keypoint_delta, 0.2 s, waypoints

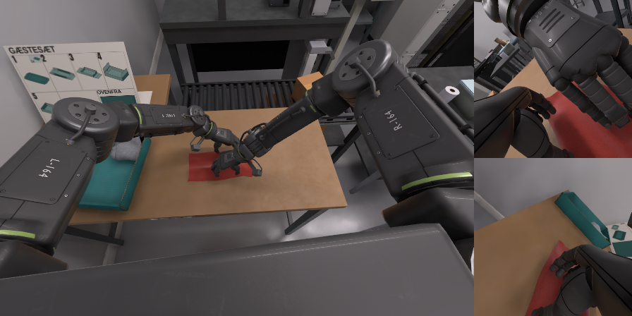R -35 640 301, -1 100 0, -100 -1 -4, 56, tips 13 5 105, 18 74 105, 4 74 105, -11 74 102, -23 75 92. L -39 639 394, 2 100 0, -100 2 -5, 56, tips 12 -4 105, 17 -73 106, 3 -74 105, -11 -74 102, -23 -75 92. Base. Head -7 60. Camera 1471, 0 87 49, 100 0 0

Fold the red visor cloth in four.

R486504505495500502504500499t500500500i499500499m500500500r500500500l500501500 L486505501494500499502500503t500500499i500500500m500500500r500500500l500499500 B500500500
